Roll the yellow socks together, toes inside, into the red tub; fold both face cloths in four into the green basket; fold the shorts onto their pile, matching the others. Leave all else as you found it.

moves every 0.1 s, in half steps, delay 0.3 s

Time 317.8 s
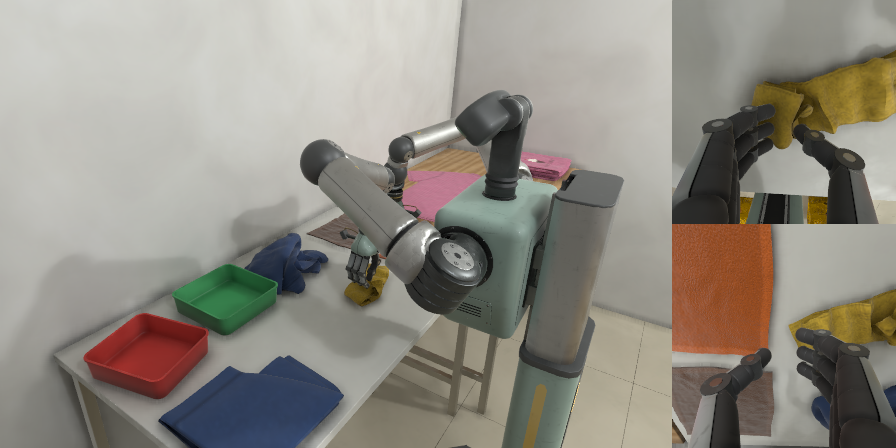C524 R544669587500600500451500413029t500476645i523522646m500522646r477522646e611576608 L520678544496600495566507575024t500521645i523480646m500480646r477480646e493573487

L495494491504500496500
L489488483511500490500
L480484474517502485500
L476482470521502480500
L477484469523502479500
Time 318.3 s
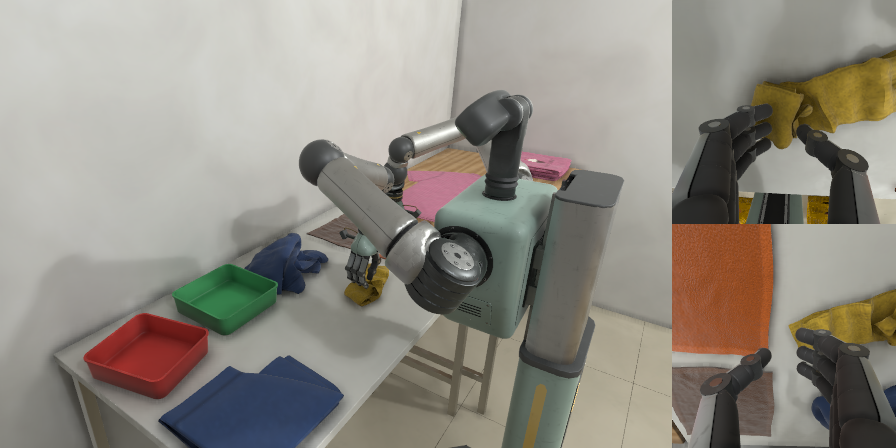C524 R544669587500600500451500413029t500476645i523522646m500522646r477522646e611576608 L520678543497600496566505575028t500524645i523478646m500478647r477478646e492573486

L478486471523502479500
L479494472523502479500
L479500472522504478500
L480506474520504478500
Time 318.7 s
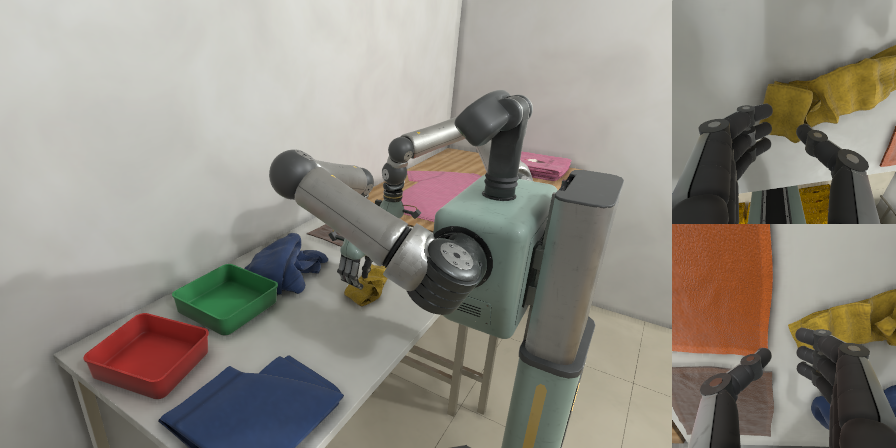C524 R544669586500600500451500413029t500476645i523522646m500522646r477522646e611576608 L516674538510599511566485573028t500524645i523478646m500478647r477478646e478574467

L482506478518504482500
L486504482513502487500
L491502487509502491500
L496500493
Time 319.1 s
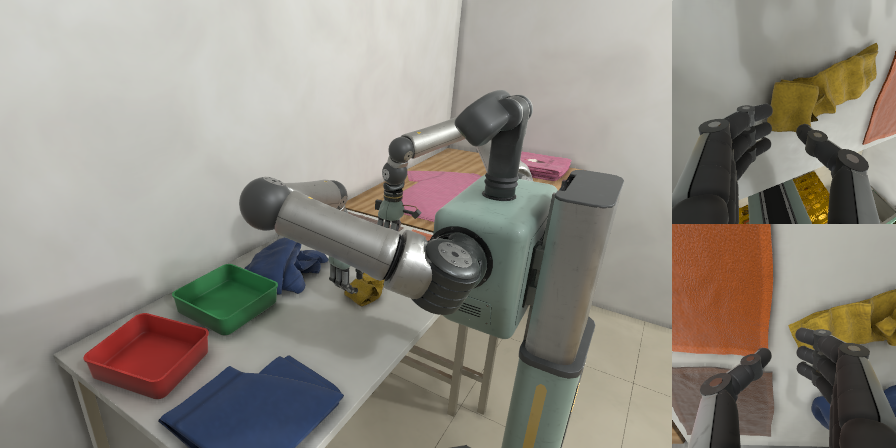C524 R544669586500600500451500413029t500476645i523522646m500522646r477522646e611576608 L511674532528592528563461567028t500524645i523478646m500478647r477478646e466584443

L500500496502500499500
hold
hold
L504502503499502503500t500501500i500499500m500499500r500499500
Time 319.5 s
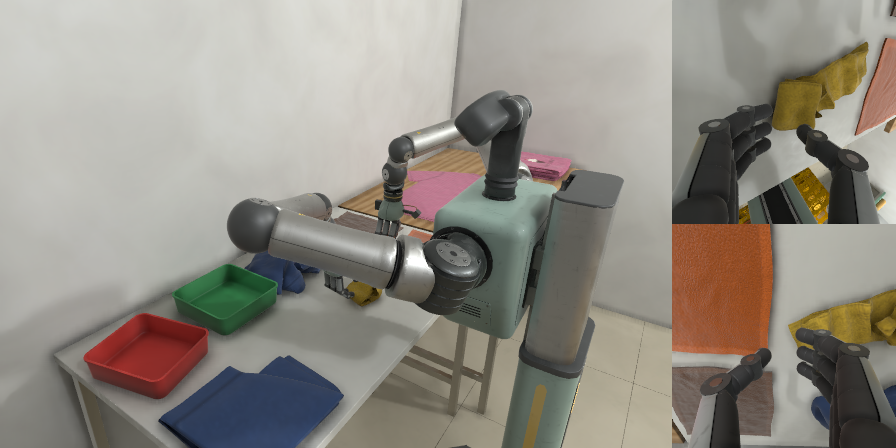C524 R544669586500600500451500413029t500476645i523522646m500522646r477522646e611576608 L509675530533589533562454563028t500524645i523478646m500478647r477478646e464587437

L507508505496506504500
L510514506493508508500
L511518508492510511500
L513522509490512512500
